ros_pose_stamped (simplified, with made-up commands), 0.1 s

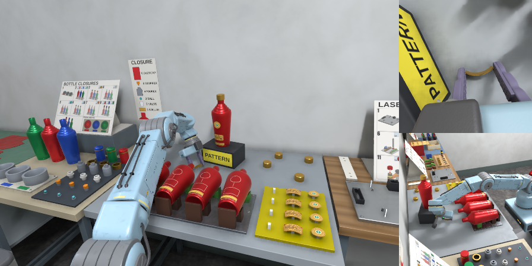R 706 45 13, -24 -43 -87, -87 48 0, 46. Base. Camera -189 -294 500, 88 33 -34, 32 -94 -8
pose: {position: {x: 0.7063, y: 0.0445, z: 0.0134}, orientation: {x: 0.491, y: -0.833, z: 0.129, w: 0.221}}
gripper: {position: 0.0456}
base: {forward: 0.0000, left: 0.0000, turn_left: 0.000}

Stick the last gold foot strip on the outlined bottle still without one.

pose: {position: {x: 0.6995, y: 0.0224, z: 0.0330}, orientation: {x: 0.491, y: -0.847, z: 0.099, w: 0.177}}
gripper: {position: 0.0360}
